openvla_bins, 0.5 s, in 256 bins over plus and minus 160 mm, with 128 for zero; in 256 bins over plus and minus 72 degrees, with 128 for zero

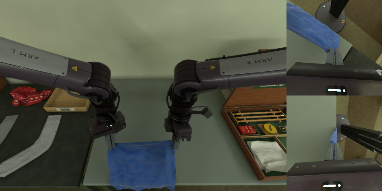R 118 182 500, 0 89 46, 8 45 -89, 2. L -118 181 500, 1 88 47, -87 23 -43, 3. Base. Head 0 46. Camera 690, 0 -70 -72

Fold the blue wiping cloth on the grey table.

128 80 214 142 128 128 1 128 79 213 142 107 115 13 128 128 128 128 128
